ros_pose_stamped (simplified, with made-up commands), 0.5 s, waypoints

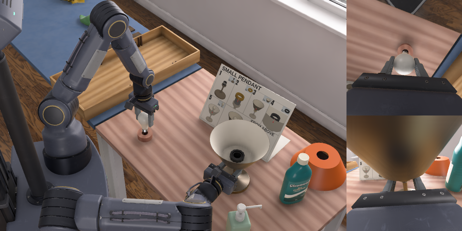R 632 44 103, 79 62 -3, 62 -79 -1, 44. L 352 328 98, 0 0 -100, -65 76 0, 52. Base. Camera 210 -896 1323, 15 70 -70, 98 -21 0
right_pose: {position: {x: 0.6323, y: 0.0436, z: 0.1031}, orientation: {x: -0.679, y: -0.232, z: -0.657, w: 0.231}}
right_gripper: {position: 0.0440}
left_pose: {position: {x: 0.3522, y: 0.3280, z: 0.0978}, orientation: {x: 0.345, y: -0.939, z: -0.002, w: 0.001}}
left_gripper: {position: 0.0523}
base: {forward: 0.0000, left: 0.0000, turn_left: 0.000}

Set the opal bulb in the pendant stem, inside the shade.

right_pose: {position: {x: 0.6322, y: 0.0431, z: 0.1034}, orientation: {x: -0.678, y: -0.234, z: -0.658, w: 0.229}}
right_gripper: {position: 0.0343}
left_pose: {position: {x: 0.4194, y: 0.2609, z: 0.2563}, orientation: {x: 0.612, y: -0.791, z: 0.000, w: 0.000}}
left_gripper: {position: 0.0513}
base: {forward: -0.0001, left: 0.0000, turn_left: 0.000}
